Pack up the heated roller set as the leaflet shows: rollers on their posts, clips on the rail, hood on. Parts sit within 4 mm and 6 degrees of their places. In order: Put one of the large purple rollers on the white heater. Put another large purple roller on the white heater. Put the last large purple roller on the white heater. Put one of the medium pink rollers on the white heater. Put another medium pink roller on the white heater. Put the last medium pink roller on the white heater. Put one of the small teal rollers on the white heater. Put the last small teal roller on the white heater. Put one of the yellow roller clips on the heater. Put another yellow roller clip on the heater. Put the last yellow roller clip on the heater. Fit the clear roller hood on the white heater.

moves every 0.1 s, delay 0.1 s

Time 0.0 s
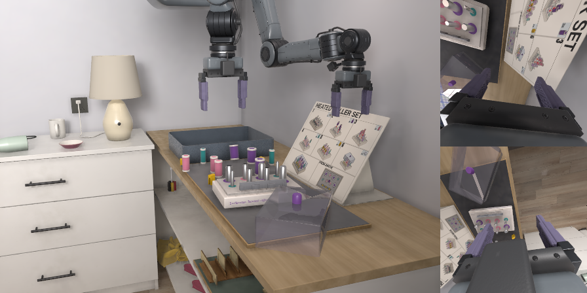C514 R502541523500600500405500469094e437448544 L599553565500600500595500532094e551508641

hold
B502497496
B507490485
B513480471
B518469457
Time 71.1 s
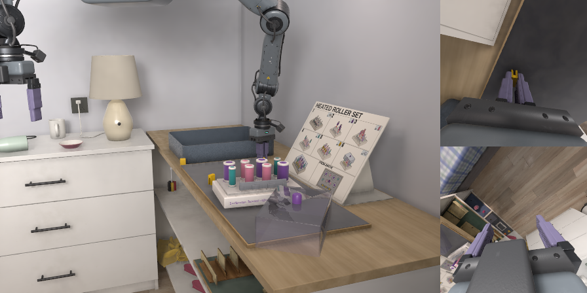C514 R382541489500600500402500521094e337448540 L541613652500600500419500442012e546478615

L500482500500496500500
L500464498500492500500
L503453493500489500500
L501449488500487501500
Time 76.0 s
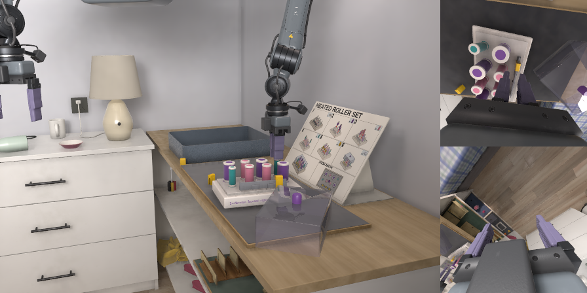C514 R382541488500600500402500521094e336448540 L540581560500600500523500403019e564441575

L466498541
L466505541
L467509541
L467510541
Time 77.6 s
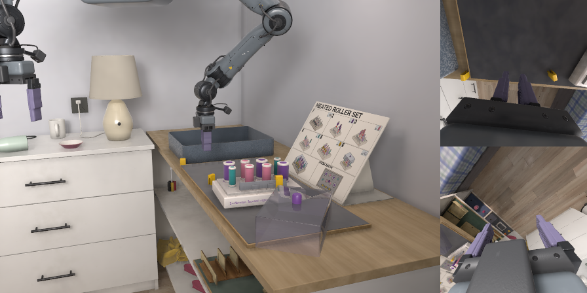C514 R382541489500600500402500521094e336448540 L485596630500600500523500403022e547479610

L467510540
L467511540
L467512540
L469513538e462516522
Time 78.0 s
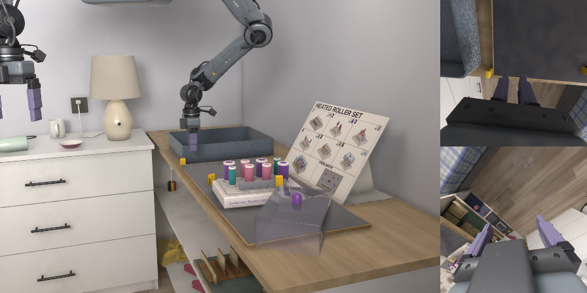C514 R382541489500600500402500521094e337448540 L471601648500600500523500403022e533488623

L474515531
L482516521
L491510512
hold
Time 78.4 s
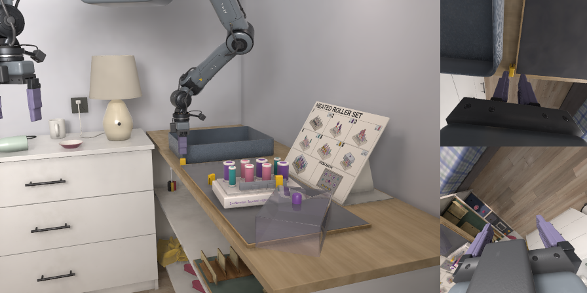C514 R382541489500600500402500521094e337448540 L460607660500600500523500403022e517494632

L500500500
hold
hold
hold
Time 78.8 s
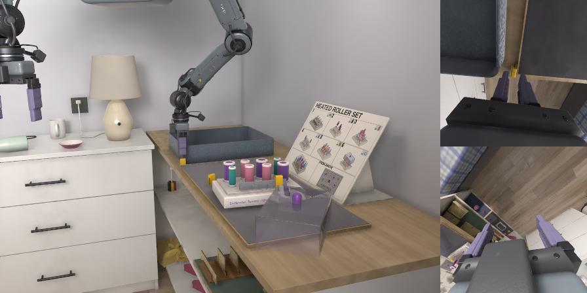C514 R382541489500600500402500521094e337448540 L460607660500600500523500403022e517494632

L501509500500502500500
L502517500500503500500
L501518499
L501515500501501500477
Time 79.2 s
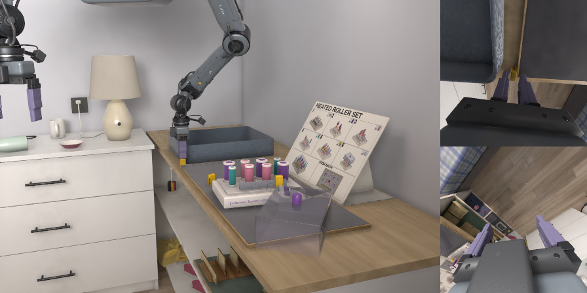C514 R382541489500600500402500521094e337448540 L461612660500600500521500402022e515495632

L500510501
L500505500500500500500
L500502500
hold
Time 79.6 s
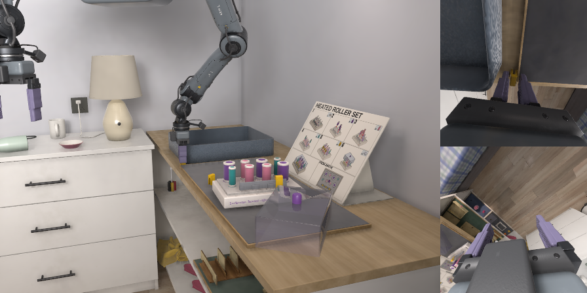C514 R382541489500600500402500521094e337448540 L461616660500600500520500402012e512497632

hold
hold
hold
L500483500
L500465499
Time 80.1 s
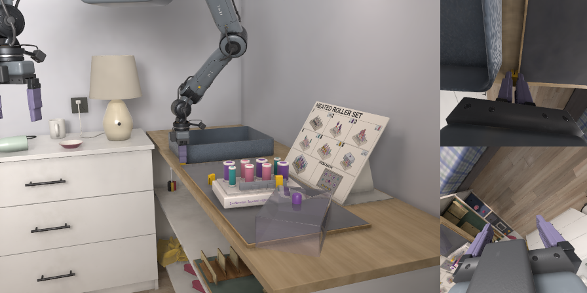C514 R382541489500600500402500521094e337448540 L461615660500600500520500402011e512497632

L503454497
L504450493
L508450487e527487492
L512453480e527488488
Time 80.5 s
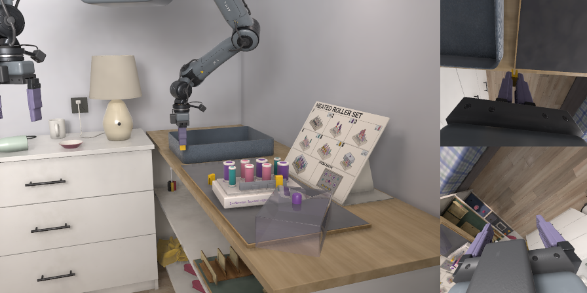C514 R382541489500600500402500521094e336448540 L463592657500600501520501402011e526490630

L516462470e528488483
L521473463
L524485456499499500500
L526494453
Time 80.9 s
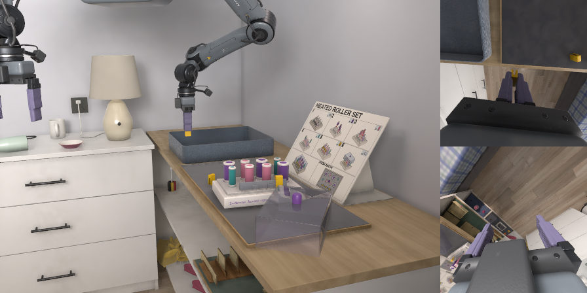C514 R382541489500600500402500521094e336448540 L471579642500600500521500402011e539484620

L526499452
L526500451500500500500
L526500452
L526500453
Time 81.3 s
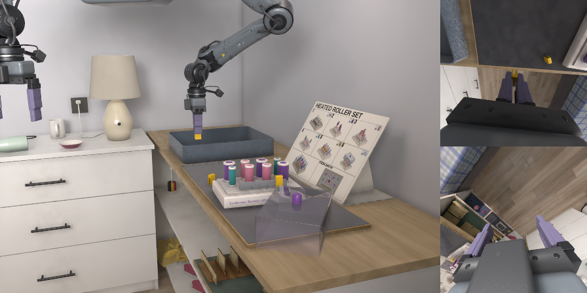C514 R382541489500600500402500521094e336448540 L480579623500600500521500402011e549477609

L526500453
L526500453
L526500453
L526500453501499500500
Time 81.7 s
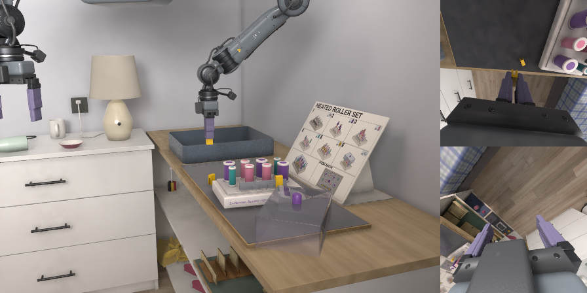C514 R382541489500600500402500521094e336448540 L492579602500600500521500402011e557466594

L526500454
L526500454
L526500454
L526501453500500500500
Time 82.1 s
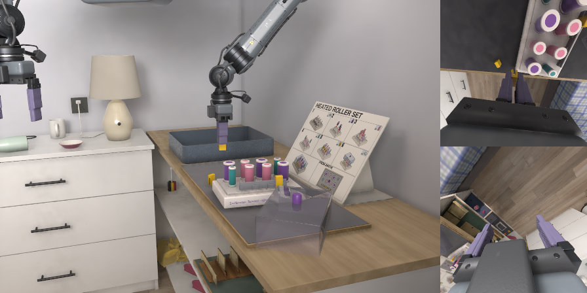C514 R382541489500600500402500521094e336448540 L503579581500600500522500402011e561456582

L525501453
L525503454
L525509455
L523516458
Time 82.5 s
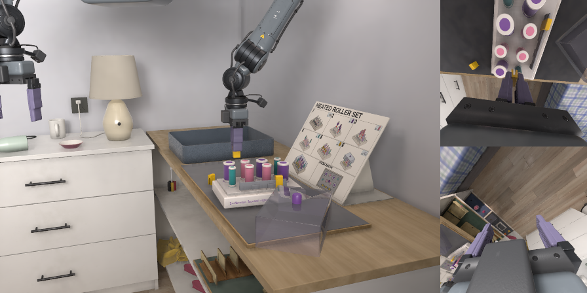C514 R382541489500600500402500521094e336448540 L515581558500600500522500403011e561452576

L516523470500499500500
L509526483
L503518494
hold
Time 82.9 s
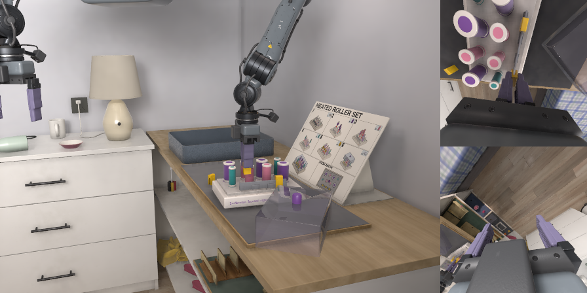C514 R382541489500600500402500521094e337448540 L520590549500600500523500403011e558460576

L501500500
hold
L500501500
L500507500
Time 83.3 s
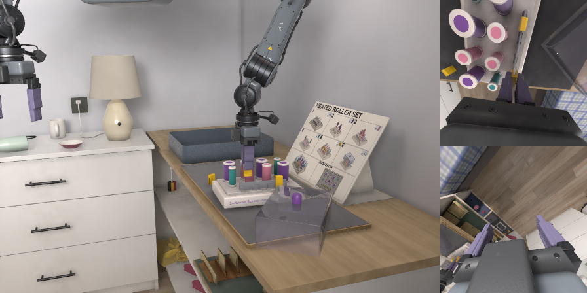C514 R382541489500600500402500521094e337448540 L520590549500600500523500403011e558460576

L501514501
L500514501
L500511500
L501509500
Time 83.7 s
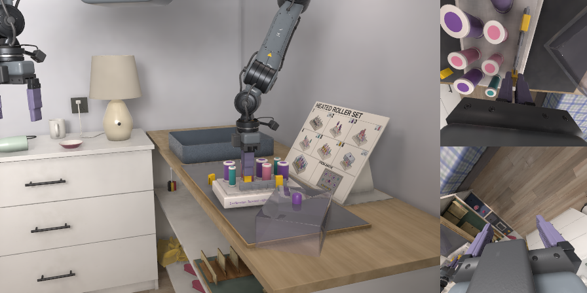C514 R382541489500600500402500521094e336448540 L520596549500600500523500403011e556465577

L500509500
L500509500
L500509500
L500507500
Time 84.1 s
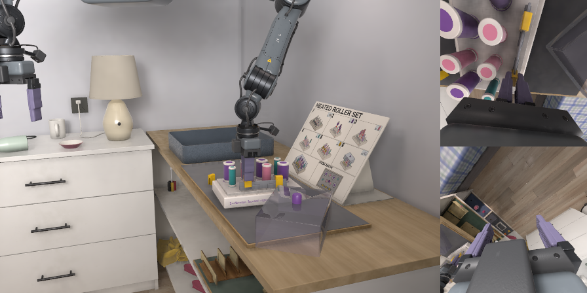C514 R382541489500600500402500521094e337448540 L520599549500600500523500403011e555467577

L500505500500501500510
L500503500500500500508
hold
hold
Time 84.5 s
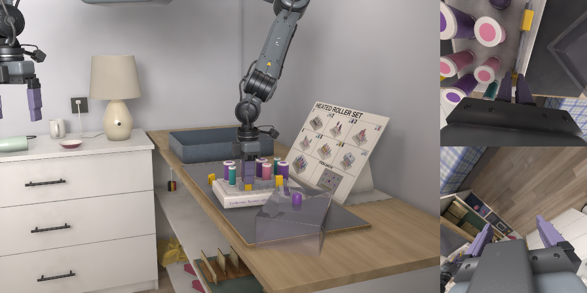C514 R382541489500600500402500521094e337448540 L520601549500600500523500403021e554469577

hold
hold
hold
hold
L500484500500500500514
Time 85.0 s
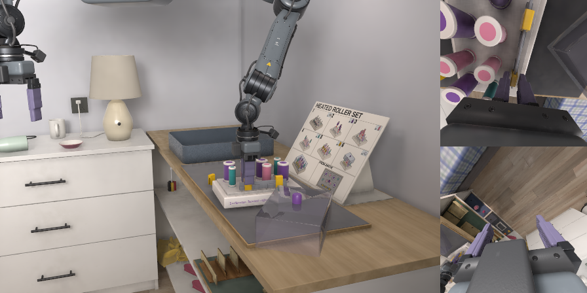C514 R382541489500600500402500521094e336448540 L520601549500600500523500403019e554469577

L500467500
L499457504500497500500
L493457512500492500500
L484469525500489500500
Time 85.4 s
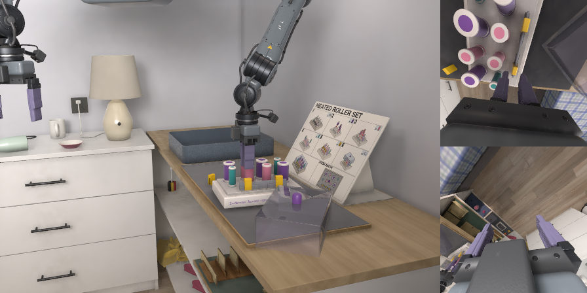C514 R382541489500600500402500521094e336448540 L519585551500600500529500404034e560455576

L477484537500488500500
L473497545500488500500
L473505544500488500500
L473510544500487500500e496517512
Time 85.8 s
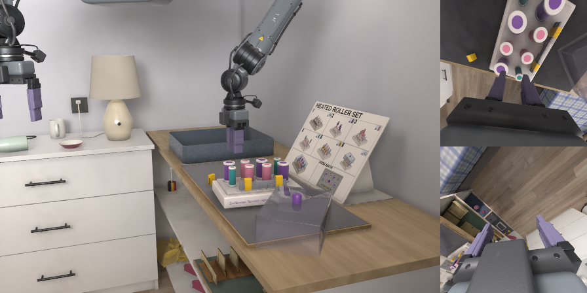C514 R382541489500600500402500521094e336448540 L508582569500600500545499411033e561455580

L473512543500487500500e494521514
L475515541500488500500e492524520
L476519540500488501500
L478527535500488501500
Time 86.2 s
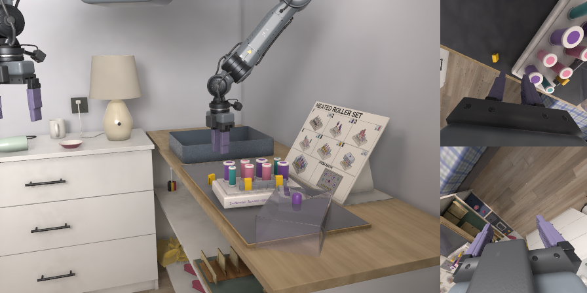C514 R382541489500600500402500521094e337448540 L497588587500600500562500421033e557466588

L482534529500488500500
L488535518500490500500
L494530509500492500500
L499517502
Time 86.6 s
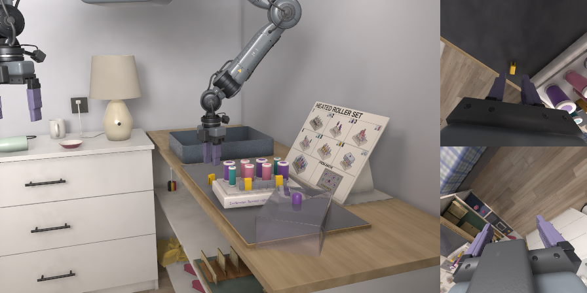C514 R382541489500600500402500521094e337448540 L492601596500600500572500431033e551476595

L500506501500499500500
hold
hold
L500508500
